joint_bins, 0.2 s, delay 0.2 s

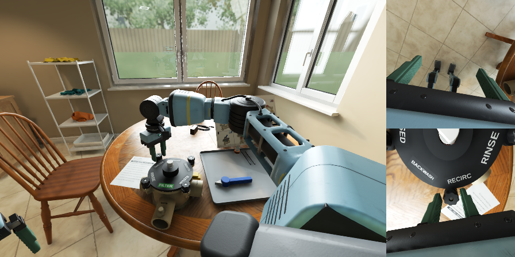R joints -47 125 78 79 97 -88 -149, 582 -409 892, 0 1 -100, 12 99 1, 37. L joints 126 14 -85 84 94 -97 70, 538 30 928, 0 0 -100, 0 -100 0, 110. Torso joints 339. Base. Head -56 27. Camera 187 -76 1269, 50 -74 -45, -83 -56 0

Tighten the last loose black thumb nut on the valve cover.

128 128 128 128 128 128 128 0 128 128 128 128 128 128 128 255 128 128 128 128 128 128
